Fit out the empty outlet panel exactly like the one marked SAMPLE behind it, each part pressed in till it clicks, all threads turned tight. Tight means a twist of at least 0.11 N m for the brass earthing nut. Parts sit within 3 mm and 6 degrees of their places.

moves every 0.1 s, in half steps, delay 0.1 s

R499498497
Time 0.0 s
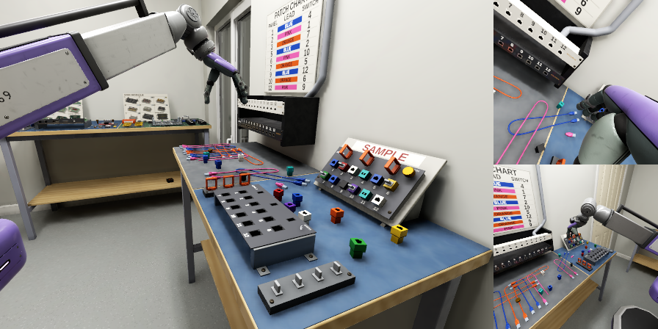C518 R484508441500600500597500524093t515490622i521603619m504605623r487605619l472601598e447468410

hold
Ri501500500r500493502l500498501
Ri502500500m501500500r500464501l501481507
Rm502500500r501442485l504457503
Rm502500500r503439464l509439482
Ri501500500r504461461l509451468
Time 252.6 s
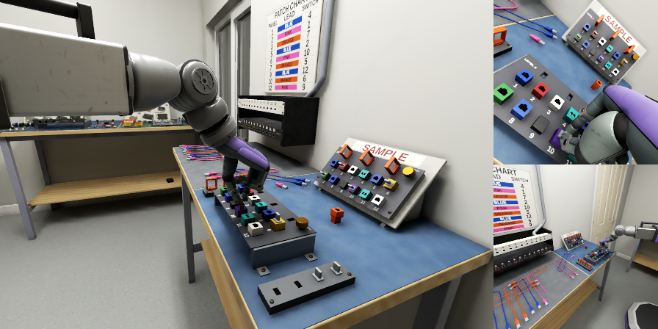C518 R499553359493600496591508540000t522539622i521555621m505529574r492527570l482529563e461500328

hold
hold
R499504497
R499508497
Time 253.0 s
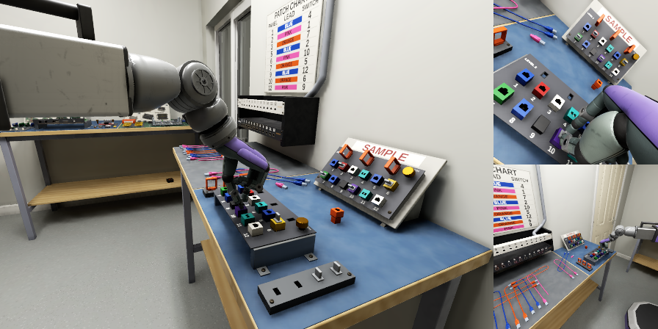C518 R499554359493600496591508540000t522539622i521555621m505529574r492527570l482529563e461500328

R501510498
R501508498
Rt498503499i500501500
R499506497t499504498
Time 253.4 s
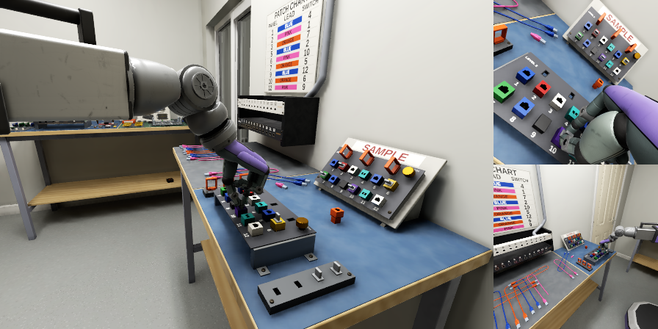C518 R499555359493600497591508540000t522539622i521555621m505529574r492527570l482529563e461501328

Rt500505498i499502501
Rt501505497
Rt501506498
R501506496i500499500
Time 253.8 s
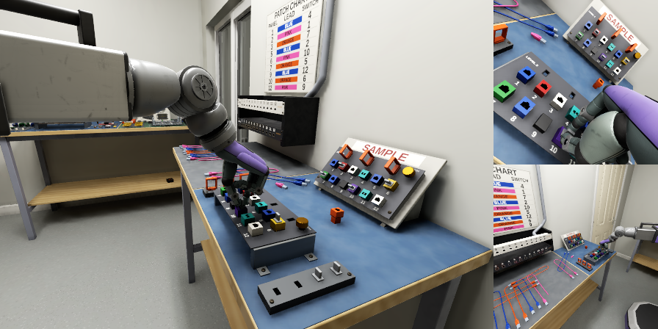C518 R499555359493600497591508540000t521541621i521558622m505529574r492527570l482529563e461502328

R501512496
R501518498
R501524498t499499501
R501524498t500499502
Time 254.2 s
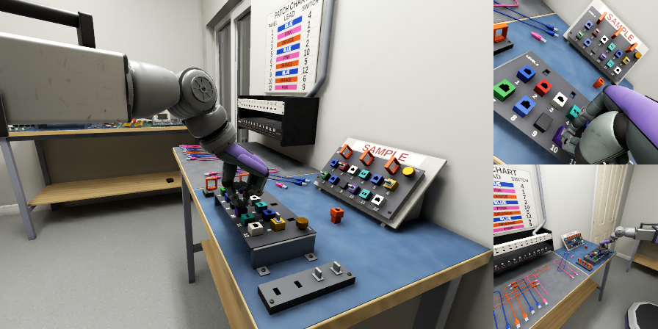C518 R499556359493600497591508540000t521542621i521558622m505529574r492527570l482529563e461503328

hold
R503514499
R503504499
R503498499t500498501
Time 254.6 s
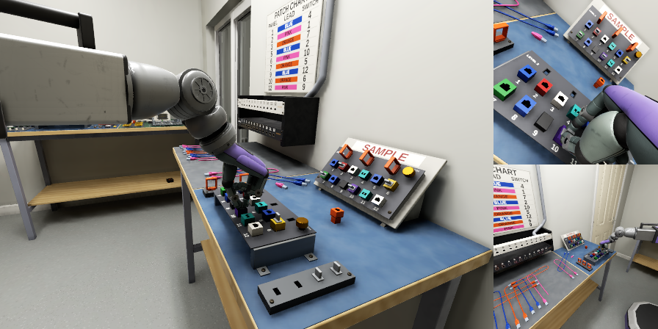C518 R499556359493600497591508540000t522542622i521558622m505529574r492527570l482529563e461503328

R501498498t500498501
Rt502500500
Rt502500500
hold
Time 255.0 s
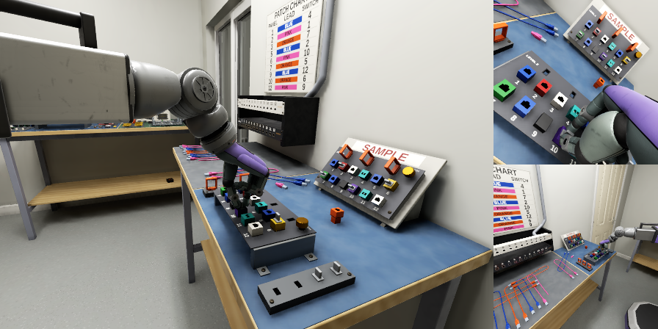C518 R499556359493600496591508540000t522540623i521557622m505529574r492527570l482529563e461502328

Rt502495500i500502500
Rt503496500i499502500
hold
Rt500495500i500502500
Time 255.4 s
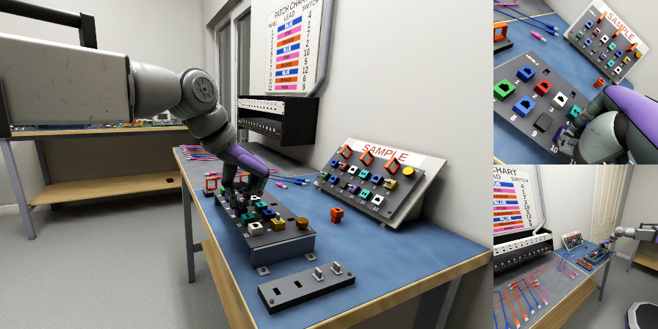C518 R499556359493600496591508540000t525536623i520559622m505529574r492527570l482529563e461502328

Rt498496500i501504501
Rt497496500i501504501
Rt497496500i500504501
hold
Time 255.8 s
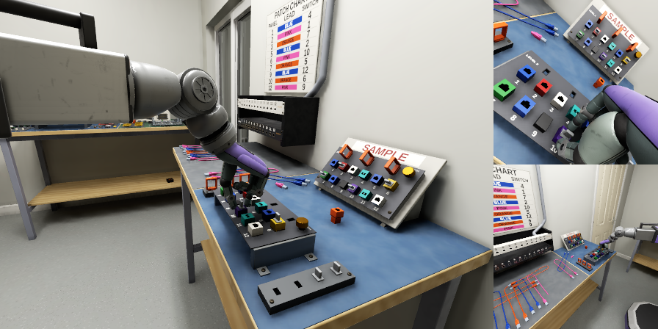C518 R499556359493600496591508540000t522531623i521563623m505529574r492527570l482529563e461502328

Ri500502500
Ri500502500
hold
Ri501500500
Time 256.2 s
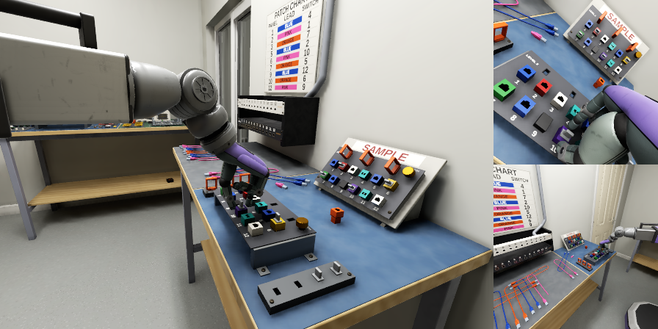C518 R499556359493600496591508540003t521529623i521565623m505529574r492527570l482529563e461502328

Ri500499500
hold
R497490497
R493476495
R488468493
R480472490
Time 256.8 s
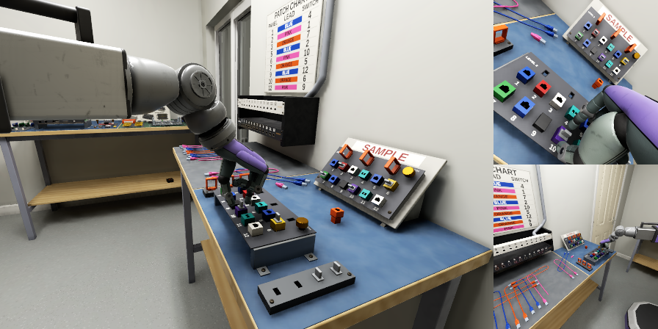C518 R498553359493600496592508540003t521529623i521565623m505529574r492527570l482529563e460499328

R478484489
R482494491
R490500494
R497506497
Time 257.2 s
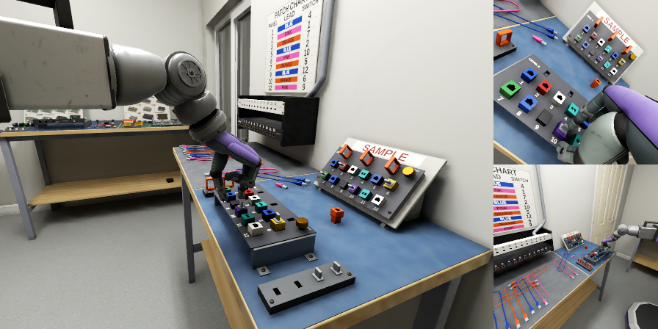C518 R494551357493600496591508540003t521529623i521565623m505529574r492527570l482529563e456498326

R499510497
R501514498
R499514497
R499516497i501502501
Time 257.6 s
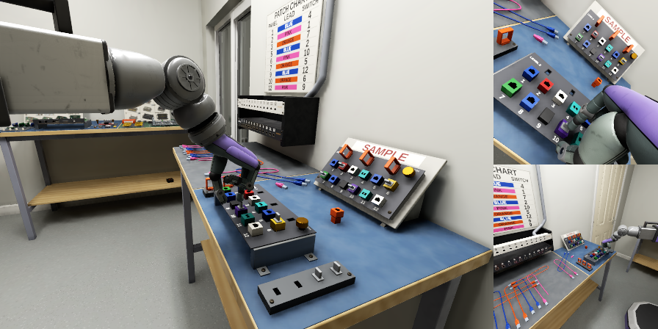C518 R495552357494600497592507540002t521529623i521563623m505529574r492527570l482529563e457499326

R499510497i501504501
R499500497i501503501
R499490497i501502500
R498482499i500502500
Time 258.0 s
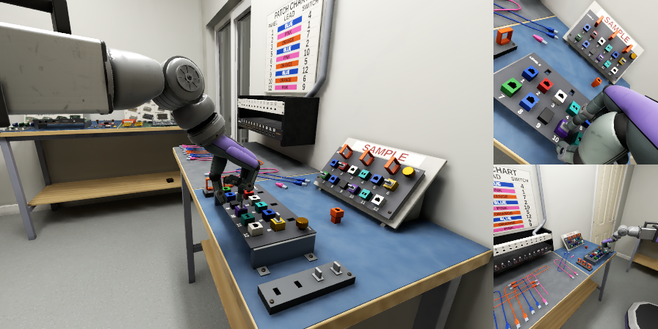C518 R494552357493600497592507540003t521529623i522565623m505529574r492527570l482529563e456499326

R499480497i500502500
R499486497i499500500
hold
hold
